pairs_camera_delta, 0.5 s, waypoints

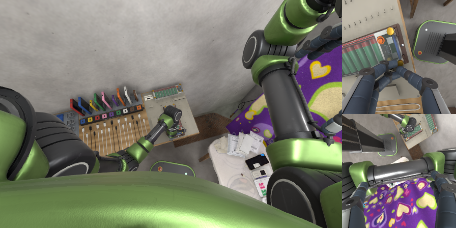R 243 -49 231, 0 41 91, 17 -90 40, 126, tips 0 -75 146, 12 74 147, -12 74 147. L 6 132 943, 2 30 96, -10 95 -29, 0, tips 0 3 142, 12 -11 146, -12 -1 144. Base. Head 10 66. Camera 1814, 0 -41 -91

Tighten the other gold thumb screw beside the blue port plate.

R: position x=+2 y=+1 z=+0 index index_x=+0 index_y=+0 index_z=+0 middle middle_x=+0 middle_y=+0 middle_z=+0 | L: position x=+4 y=+2 z=-2 rotation rx=-0.1 ry=+0.2 rz=+0.1 grip=+18 thumb thumb_x=+0 thumb_y=+15 thumb_z=+4 index index_x=+0 index_y=-6 index_z=+0 middle middle_x=+0 middle_y=-15 middle_z=+3 | base forward=+0 left=+0 turn_left=+0.0 | head pan=-0.1 tilt=-0.1
